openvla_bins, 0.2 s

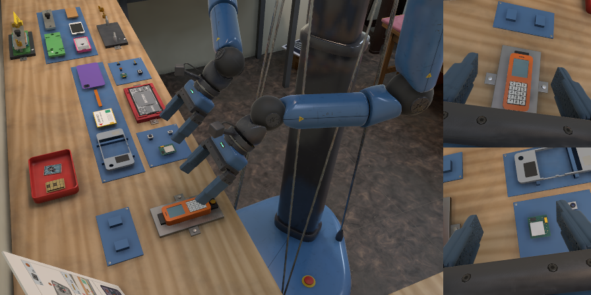R -130 -56 1104, -67 70 24, -38 -61 70, 94. L -60 78 944, -71 68 20, -38 -61 69, 94. Base. Camera 796, 1 -76 -66

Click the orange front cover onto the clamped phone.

done
